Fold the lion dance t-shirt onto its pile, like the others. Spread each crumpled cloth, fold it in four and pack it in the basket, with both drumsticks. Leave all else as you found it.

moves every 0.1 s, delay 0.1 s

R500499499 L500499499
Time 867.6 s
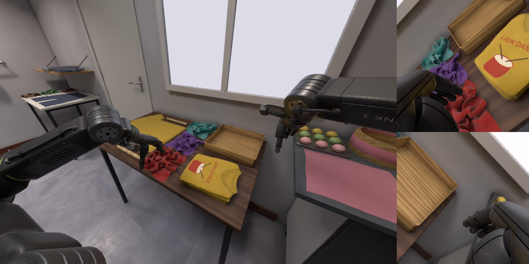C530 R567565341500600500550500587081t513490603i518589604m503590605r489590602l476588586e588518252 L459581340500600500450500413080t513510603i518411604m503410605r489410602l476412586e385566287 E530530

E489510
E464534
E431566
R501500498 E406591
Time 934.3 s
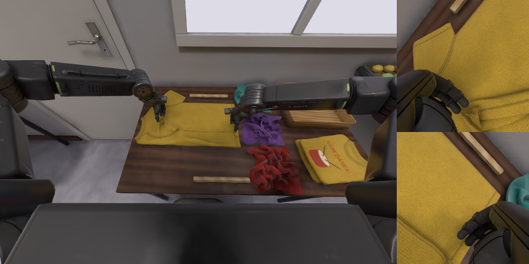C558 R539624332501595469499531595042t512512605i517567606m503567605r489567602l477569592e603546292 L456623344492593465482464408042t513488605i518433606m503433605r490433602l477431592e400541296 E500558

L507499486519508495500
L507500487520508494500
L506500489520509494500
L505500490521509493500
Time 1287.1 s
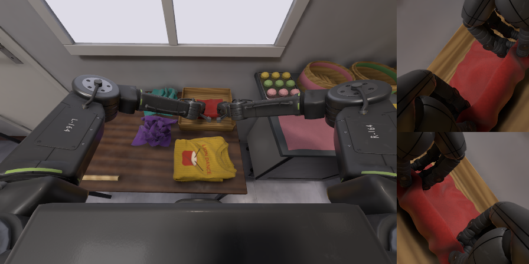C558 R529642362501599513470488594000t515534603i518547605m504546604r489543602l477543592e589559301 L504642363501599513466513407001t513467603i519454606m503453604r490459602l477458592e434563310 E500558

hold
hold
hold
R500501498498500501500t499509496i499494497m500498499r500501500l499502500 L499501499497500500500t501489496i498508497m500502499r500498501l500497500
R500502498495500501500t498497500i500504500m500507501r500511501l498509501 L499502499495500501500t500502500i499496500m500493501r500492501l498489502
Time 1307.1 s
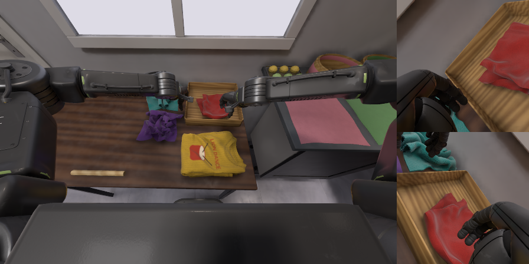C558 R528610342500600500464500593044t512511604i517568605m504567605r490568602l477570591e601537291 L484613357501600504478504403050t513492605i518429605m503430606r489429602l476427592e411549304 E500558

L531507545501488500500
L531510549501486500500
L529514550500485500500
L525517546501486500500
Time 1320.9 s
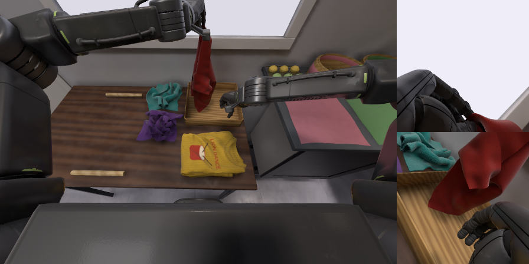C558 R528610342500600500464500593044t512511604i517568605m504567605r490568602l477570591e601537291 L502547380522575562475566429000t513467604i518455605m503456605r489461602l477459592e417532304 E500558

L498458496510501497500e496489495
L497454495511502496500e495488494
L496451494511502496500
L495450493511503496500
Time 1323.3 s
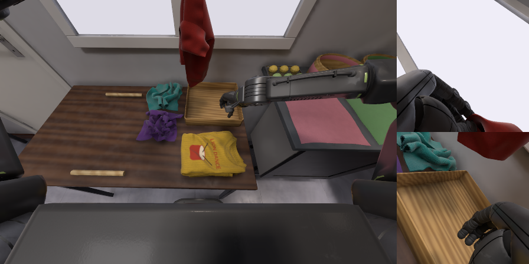C558 R528609342500600500464500593044t512511604i517568605m504567605r490568602l477570591e601537291 L492501369536547581481588457000t513467603i518455605m503456605r489461602l477459592e405522294 E500558

L500499498
hold
hold
R500496498503499501500t500496500i500504500m500504500r500504500l500504500
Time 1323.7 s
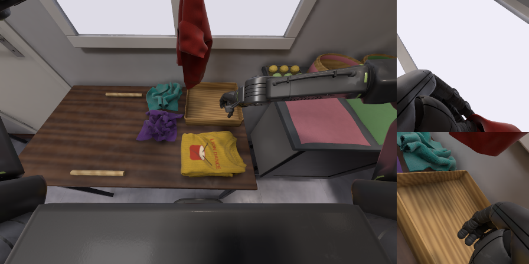C558 R528609342500600500464500593044t512511604i517568605m504567605r490568602l477570591e601537291 L493501369536547581481588457000t513467603i518455605m503456605r489461602l477459592e405522294 E500558

R500492497506498502500t500492500i500508500m500508500r500508500l500507499
R501488495509497504500
R501484495511496505500
R501482494513496506500
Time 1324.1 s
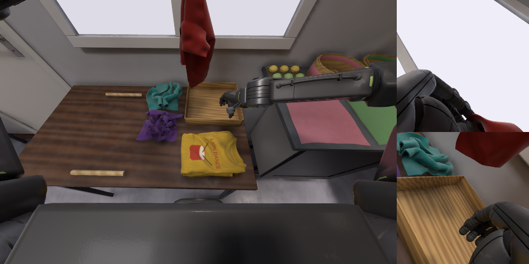C558 R529607341497600506463493593058t512504604i517575605m504575605r490575602l477576591e603537290 L493501369536547581481588457000t513467603i518455605m503456605r489461602l477459592e405522294 E500558

R501480494514495506500
R501479494515494507500
R500478494516493508500
R500477494517493509500
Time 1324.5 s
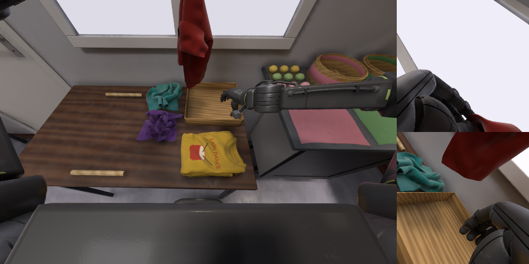C558 R529601340490597520459478588060t512503604i517575605m504575605r490576602l477577591e609540285 L493501369536547581481588457000t513467603i518455605m503456605r489461602l477459592e405522294 E500558

R500476495517493509500
R500475496518493510500e517513478
R500475497518492510500
R499475497518491511500
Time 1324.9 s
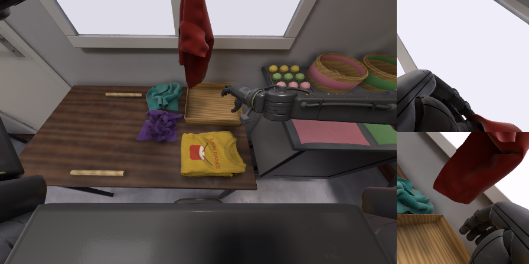C558 R528595340481592534456461581060t512503604i517575605m504575605r490576602l477577591e615544278 L493501369536547581480588457000t513467603i518455605m503456605r489461602l477459592e405522294 E500558

R498476498518491511500
R496476498517491512500
R495476499517491512500
R493477499516491512500
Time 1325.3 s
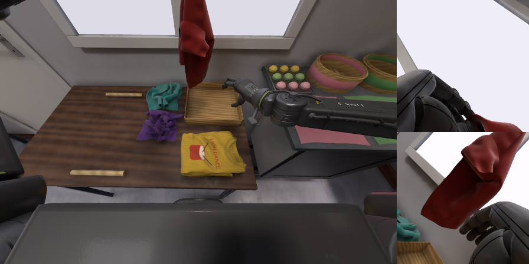C558 R527587340467581548455442567060t512503604i517575605m504575605r490576602l477577591e619549271 L493501369536547581480588457000t513467603i518455605m503456605r489461602l477459592e405522294 E500558

R493478500515491512500
R492480501514491512500
R492481502513492511500
R492483502512492510500
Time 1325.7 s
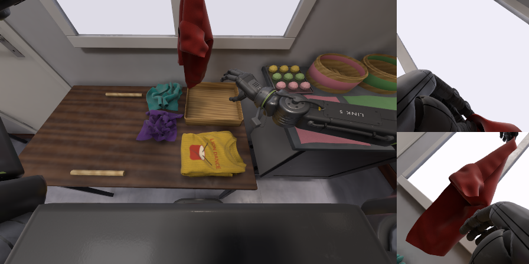C558 R525579341452566557458425551060t512503604i517575605m504575605r490576602l477577591e620554268 L493501369536547581480588457000t513467603i518455605m503456605r489461602l477459592e405522294 E500558

R492484502511493510500
R492485502509493509500
R493488502508495508500e496516503
R494491501
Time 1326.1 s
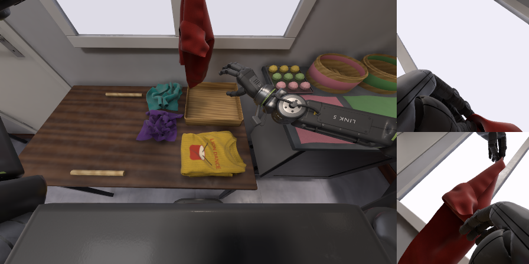C558 R522574341442556560461417540060t512503604i517575605m504575605r490576602l477577591e620561267 L493501369536547581480588457000t513467603i518455605m503456605r489461602l477459592e405522294 E500558

R496495500503498503500
hold
hold
hold
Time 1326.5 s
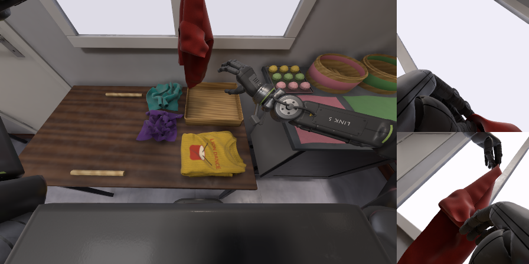C558 R521572342438550561464413535060t512503604i517575605m504575605r490576602l477577591e619563268 L493501369536547581480588457000t513467603i518455605m503456605r489461602l477459592e405522294 E500558

hold
R499498500498500502500t501504500i500497500m500497500r500498500l500494501
R499497500495501505500t501509500i500491500m500492500r500492500l500491501
R498496501492501507500t500513500i500488500m500488500r500488500
R498496502491502509500t500502500i500499500m500499500r500493500
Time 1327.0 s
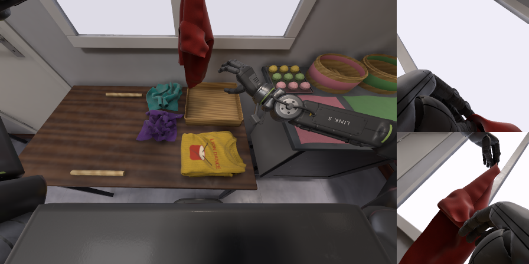C558 R521572342437550559467413537049t513508604i517570605m504570605r490571602l477570591e619563268 L493501369536547581480588457000t513467603i518455605m503456605r489461602l477459592e405522294 E500558

R497495502490502510500t500507500i500497500m500499500r500494500l500496500
R497494503488502512500t500502500i500496500m500496500l500496500
R497494503487502513500t500504500i500495500m500495500r500497500
R497494503486502513500t500503500i500496500m500495500
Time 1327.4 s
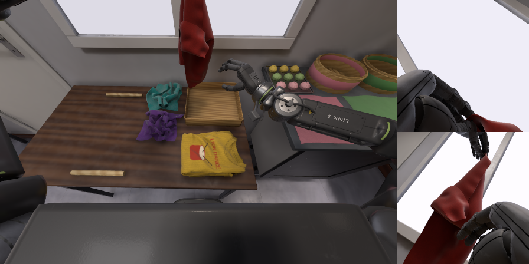C558 R520571343433549556475415546039t513514605i517565605m504567605r490564602l477566591e619563269 L493501369536547581480588457000t513467603i518455605m503456605r489461602l477459592e405522294 E500558

R497493504485503514500t500507499i500497499m500499499
R497493504485503515500t500501500i500499500m500499500
R496493504484503515500
R496493504483503516500
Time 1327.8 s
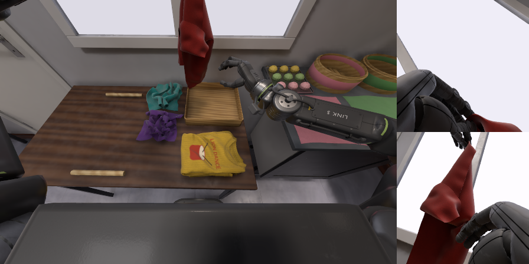C558 R519569344427547549490421561031t513519604i517561605m504562605r490563602l477564591e618563271 L493501369536547581480588457000t513467603i518455605m503456605r489461602l477459592e405522294 E500558

R496492504483503516500t500499500
R496492504482503517500
R496492504482503517500e496497508
R496493504481503518500e495495509
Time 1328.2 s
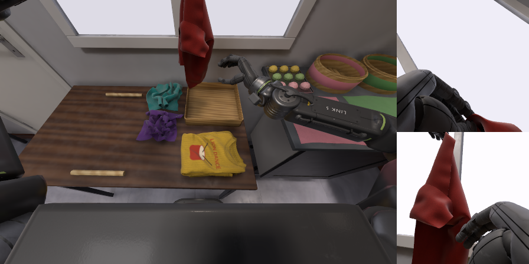C558 R518567346420542543505433574032t512517604i517562605m504562605r490563602l477564591e617563273 L493501369536547581481588457000t513467603i518455605m503456605r489461602l477459592e405522294 E500558

R496493505482503518500e495496509
R496493505481504518500e495497509
R496492505481504518500
R496492504481504518500
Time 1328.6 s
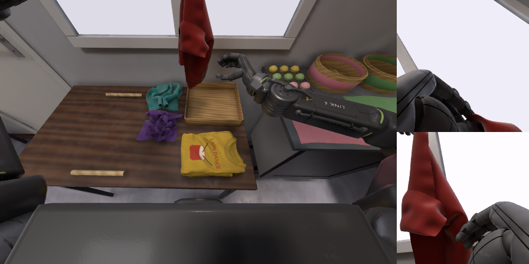C558 R517564347414534539519451585032t512517604i517562605m504562605r490563602l477564591e616562275 L493501369536547581481588457000t513467603i518455605m503456605r489461602l477459592e405522294 E500558

R496492504482503518500
R496493504482503517500
R496493504482503517500
R496493504482503517500e494506507
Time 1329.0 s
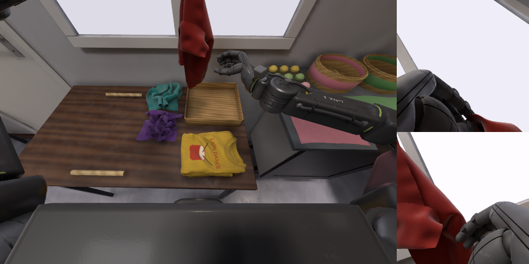C558 R515562349410525536529473592032t512517604i517562605m504562605r490563602l477564591e614562277 L493501369536547581481588457000t513467603i518455605m503456605r489461602l477459592e405522294 E500558

R495493503483503517500e493511507
R496494503483503516500e492515506
R496494503484503515500e492516506
R496494503485503514500e492516506
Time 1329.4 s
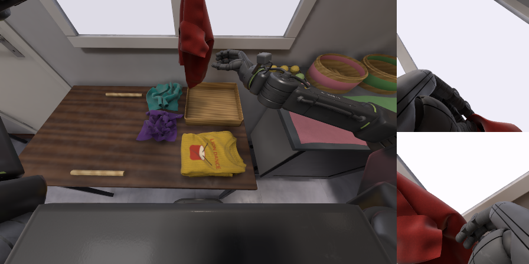C558 R514560350407515535535496594032t512517604i517562605m504562605r490563602l477564591e612564279 L493501369536547581480588457000t513467603i518455605m503456605r489461602l477459592e405522294 E500558

R496494503486502514500e491517506
R496494503487502513500e490517506
R497495502488502512500e490518505
R497495502489502511500e489518505
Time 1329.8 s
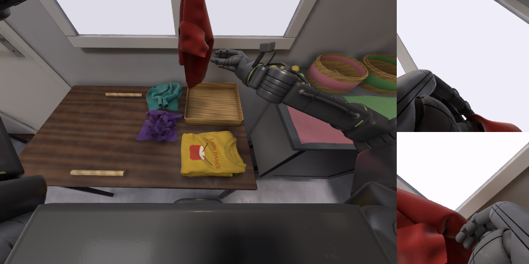C558 R513558352407507535536515592032t512517604i517562605m504562605r490563602l477564591e610569281 L493501369536547581481588457000t513467603i518455605m503456605r489461602l477459592e405522294 E500558

R497496501490502510500e491516504
R498496501491502509500e491514504
hold
hold
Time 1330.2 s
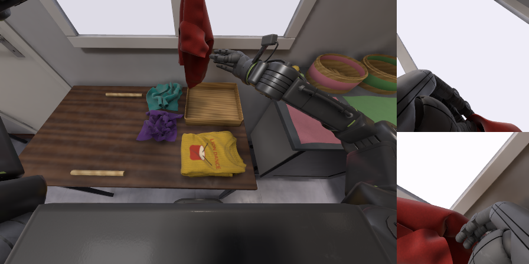C558 R512557352407501537535529589032t512517604i517562605m504562605r490563602l477564591e607574282 L493501369536547581481588457000t513467603i518455605m503456605r489461602l477459592e405522294 E500558

R499499499
R499499499499500501500
hold
hold
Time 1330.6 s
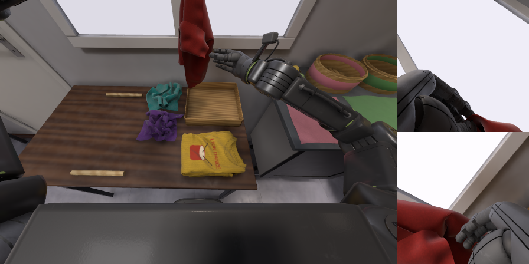C558 R512556353407500537535532588032t512517604i517562605m504562605r490563602l477564591e606575283 L493501369536547581481588457000t513467603i518455605m503456605r489461602l477459592e405522294 E500558

hold
R496501503
R492503506
R487503509
R483502510
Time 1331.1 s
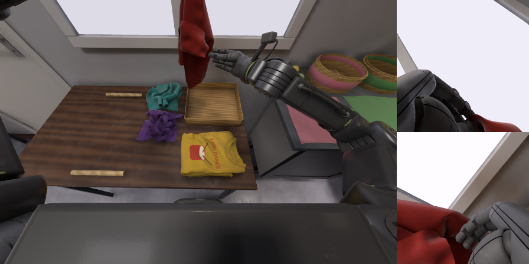C558 R511557353407500537535532588032t512517604i517562605m504562605r490563602l477564591e605576284 L493501369536547581480588457000t513467603i518455605m503456605r489461602l477459592e405522294 E500558

R480500509e479510515
R479499507e476514515
R480498505e476513514
R482497503
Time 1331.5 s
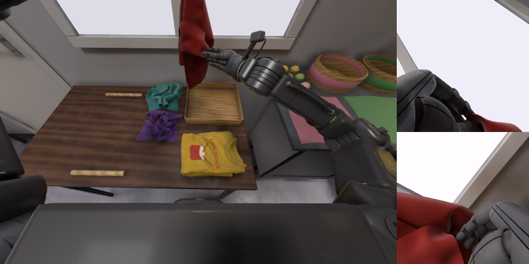C558 R507557356407500537535532588032t512517604i517562605m504562605r490563602l477564591e600578288 L493501369536547581481588457000t513467603i518455605m503456605r489461602l477459592e405522294 E500558

R486497502
R491498500
hold
R498499499
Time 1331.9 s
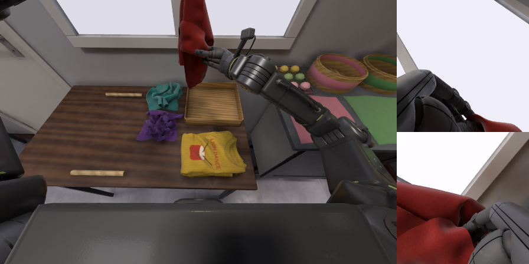C558 R502557358407500537535532588032t512517604i517562605m504562605r490563602l477564591e595580291 L493501369536547581481588457000t513467603i518455605m503456605r489461602l477459592e405522294 E500558

hold
hold
Rt500502500i500497500m500497500r500497500l500497500
Rt500505500i500495500m500495500r500495500l500495500
Ri500495500m500495500r500495500l500495500
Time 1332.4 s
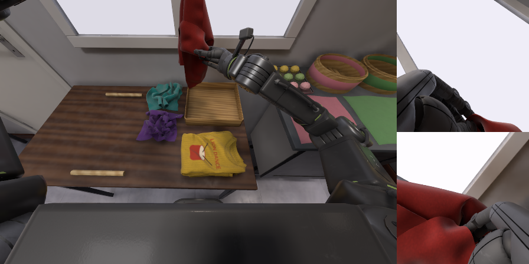C558 R501557358407500537535532588030t513518604i517560605m504561605r490561602l477563592e594581291 L493501369536547581481588457000t513467603i518455605m503456605r489461602l477459592e405522294 E500558

Rt500504500i500495500m500495500r500494500l500495500
Rt500504500i500495500m500495500r500494500l500495500
Rt500504500i500495500m500495500r500494500l500495500
Rt500504500i500495500m500495500r500494500l500496500
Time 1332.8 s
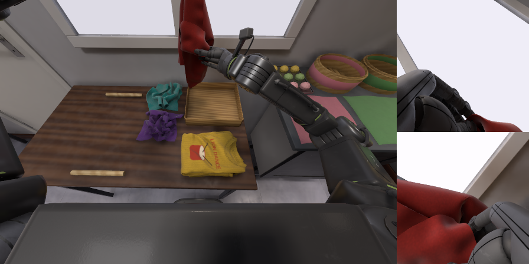C558 R501557358407500537535532588018t513523604i517554605m504554605r490554602l477556592e594581291 L493501369536547581481588457000t513467603i518455605m503456605r489461602l477459592e405522294 E500558

Rt500504500i500495500m500495500r500494500l500496500
Rt500504500i500495500m500495500r500494500l500496500
Rt500504500i500494500m500495500r500494500l500496500
Rt500504500i500494500m500495500r500494500l500496500
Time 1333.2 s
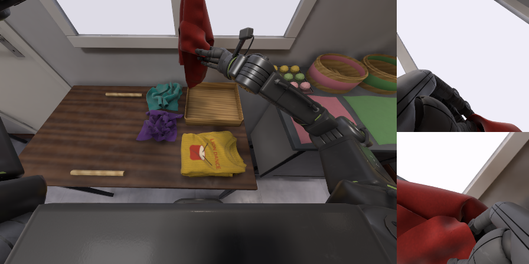C558 R501557358407500537535532588008t513528604i517548606m504548606r490546603l477551592e594581291 L493501369536547581481588457000t513467603i518455605m503456605r489461602l477459592e405522294 E500558

Rt500505500i500494499m500494500r500494500l500496500
Rt500505500i500493499m500494500r500494499l500496500
Rt500506500m500494499l500495500
Rt500507499m500494499l500495500
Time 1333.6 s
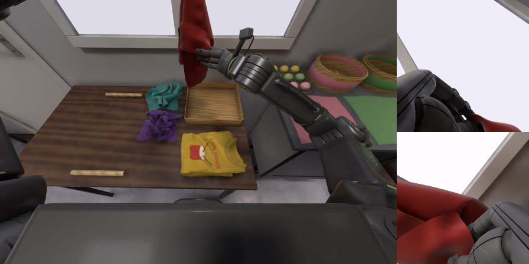C558 R501557358407500537535532588000t513530605i518543606m504543606r490539602l477546592e594581291 L493501369536547581481588457000t513467603i518455605m503456605r489461602l477459592e405522294 E500558

Rt500509497m500496498l500494500
Rt501517494i499492497m500494497
Rt502523491i499488495m501493496
Rt502524491m501493496
